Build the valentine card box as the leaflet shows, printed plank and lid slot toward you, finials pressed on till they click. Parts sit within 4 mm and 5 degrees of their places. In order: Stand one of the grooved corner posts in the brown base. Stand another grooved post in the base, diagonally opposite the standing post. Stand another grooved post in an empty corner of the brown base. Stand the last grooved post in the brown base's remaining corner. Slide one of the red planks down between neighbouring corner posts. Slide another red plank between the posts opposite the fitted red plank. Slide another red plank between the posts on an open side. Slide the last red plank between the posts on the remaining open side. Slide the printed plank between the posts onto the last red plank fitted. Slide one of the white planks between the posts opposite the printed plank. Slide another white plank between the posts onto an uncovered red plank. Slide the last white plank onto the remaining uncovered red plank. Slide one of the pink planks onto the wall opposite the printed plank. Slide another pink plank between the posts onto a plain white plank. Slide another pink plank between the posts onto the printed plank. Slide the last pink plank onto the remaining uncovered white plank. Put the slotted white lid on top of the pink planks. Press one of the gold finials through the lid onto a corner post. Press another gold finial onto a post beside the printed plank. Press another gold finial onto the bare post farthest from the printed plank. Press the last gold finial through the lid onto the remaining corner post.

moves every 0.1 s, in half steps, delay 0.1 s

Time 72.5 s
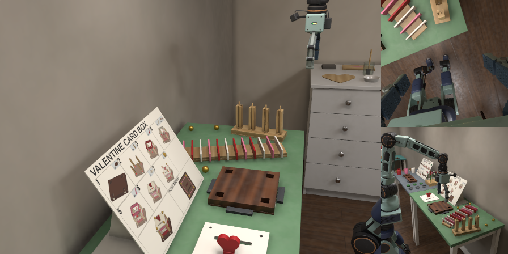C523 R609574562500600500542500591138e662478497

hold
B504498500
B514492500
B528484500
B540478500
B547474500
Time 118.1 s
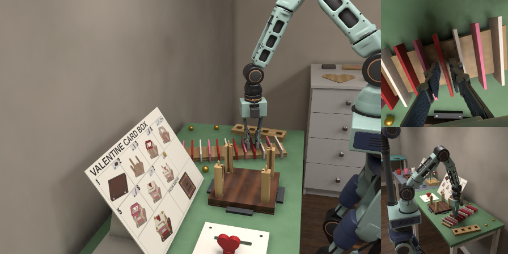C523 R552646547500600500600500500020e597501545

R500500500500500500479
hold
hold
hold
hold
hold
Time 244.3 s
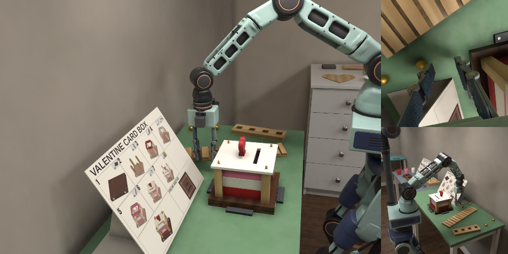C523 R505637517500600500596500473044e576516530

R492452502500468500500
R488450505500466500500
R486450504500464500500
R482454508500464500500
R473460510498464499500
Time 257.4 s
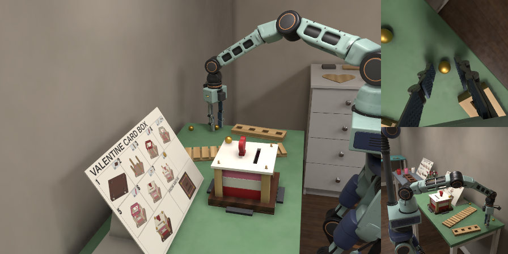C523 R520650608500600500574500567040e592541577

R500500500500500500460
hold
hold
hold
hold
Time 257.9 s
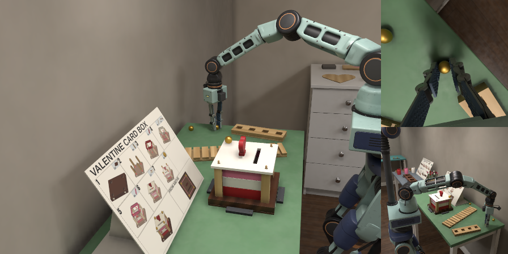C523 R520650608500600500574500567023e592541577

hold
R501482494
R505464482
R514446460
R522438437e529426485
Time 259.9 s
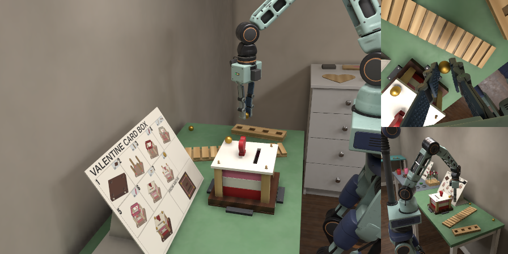C523 R546607531498600501574501567022e618486538

R532472403
R532478403
R531482400
R530494402e510492471
R529506408
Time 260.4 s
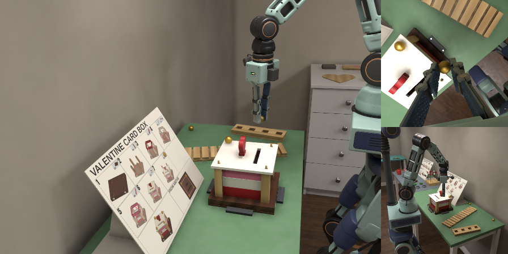C523 R554601504499600501574500567022e624481525

R522526432
R513540461
R504538484
R500524496
R500512500
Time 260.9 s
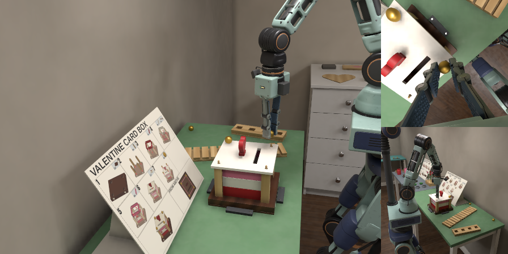C523 R558609494499600500574500567022e618483524

R500504500
hold
hold
hold
R504508498
R507516495
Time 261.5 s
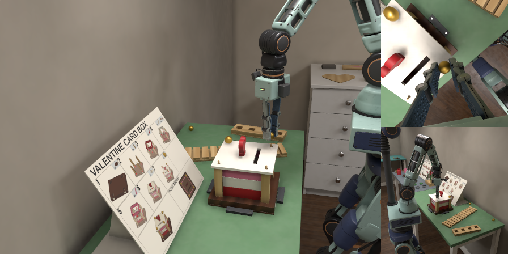C523 R558610494499600500574501567022e617483524

R505518496
R502516497
R501514498
R500512500
hold
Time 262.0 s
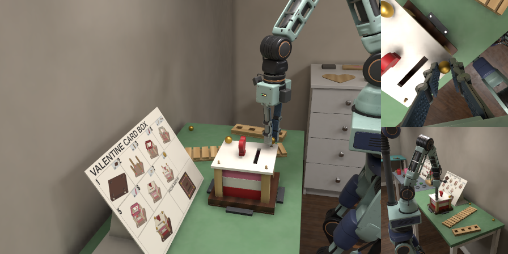C523 R558614493499600500574501567022e614484525

R500502500
hold
hold
R500510500
R500518500
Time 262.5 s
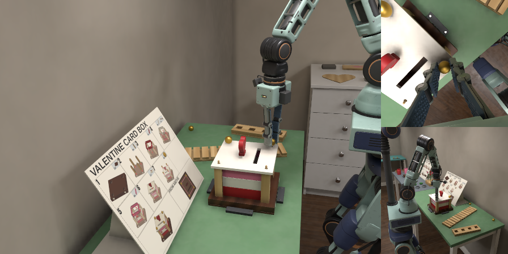C523 R559616493499600500574501567022e613485525

R500522500
R502524501
R502524501
hold
hold
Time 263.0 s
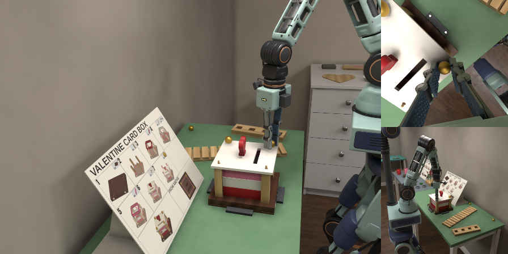C523 R558617493499600500574501567022e611485525

R502512501
R500506500
R500500500
R500494500
R502492501
hold
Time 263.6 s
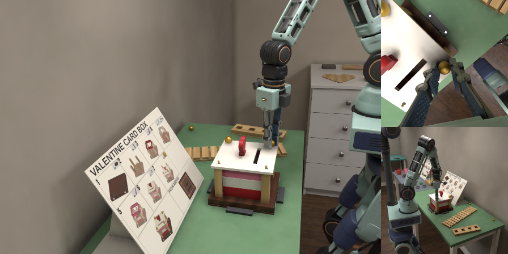C523 R558617493499600500574501567022e613485525

hold
hold
R500502500
R500504500498500499513
R500504500
hold
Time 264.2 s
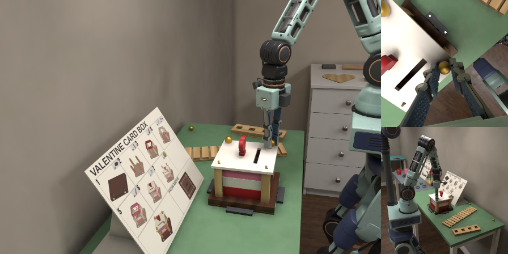C523 R558617493499600500574501567029e612485525

hold
hold
hold
R500480500
R500456500
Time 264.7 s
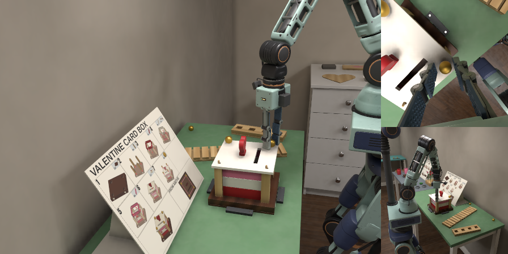C523 R559617493500600500574501567035e613485525

R500428500e555476488
R500416500e565476479
R498430499e555482476
R500456500500500500500e533490482
R499480502
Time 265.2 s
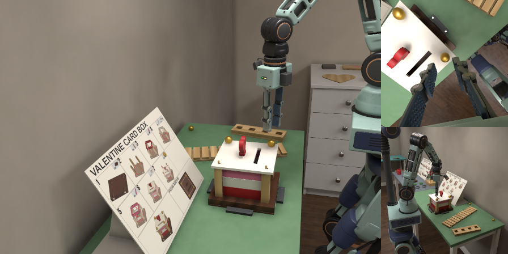C523 R559599493499600500574501567035e627479520

R500494500
hold
hold
B500501500
B506505500
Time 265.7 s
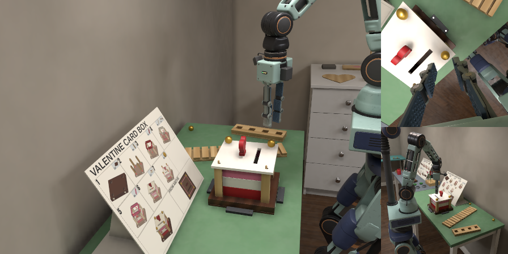C523 R559597493499600500574501567035e628479519

B516513500
B527521500
R496502500 B534526500
B536528500
B534526500
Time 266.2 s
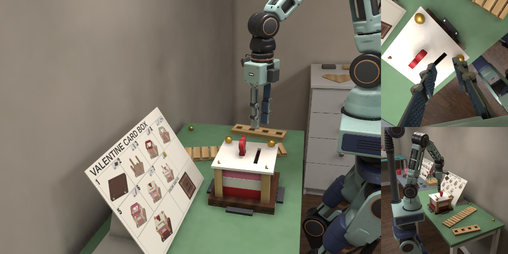C523 R544597490499600500574501567035e610479515

B527521500
B517513500
hold
hold
hold
